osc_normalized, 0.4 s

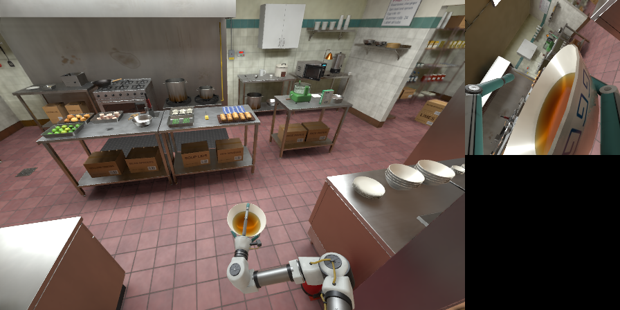R 692 -83 162, 98 -19 -5, -5 1 -100, 139, tips 0 -76 199, 66 38 199, -66 38 200. Base. Head 0 36. Camera 115 -7 984, 81 0 -59, 0 -100 0

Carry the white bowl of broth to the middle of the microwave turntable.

[0.000, 0.000, 0.000, 0.000, 0.000, 0.000, -0.42, 0.000, 0.000, 0.000, 0.000, 0.000, 0.000, 0.000, 0.000, 0.000, 0.110, 0.044, -0.010, 0.000, 0.000]
